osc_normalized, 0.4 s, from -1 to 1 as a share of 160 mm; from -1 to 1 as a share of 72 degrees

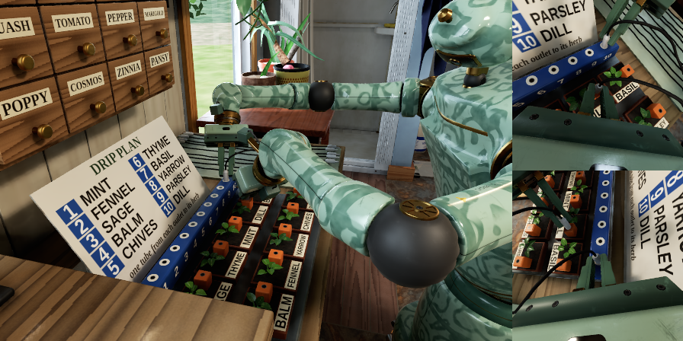R 712 -59 60, -5 68 -73, 100 7 0, 12. L 646 44 60, 38 -57 -73, -82 -57 1, 11. Base. Camera 568 749 463, 8 -89 -44, -100 -8 -1

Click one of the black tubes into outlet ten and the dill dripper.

[0.000, 0.000, -0.006, 0.000, 0.000, 0.000, 0.60, -0.002, -0.002, -0.006, 0.002, 0.002, 0.000, 0.61, 0.000, 0.000, 0.000]
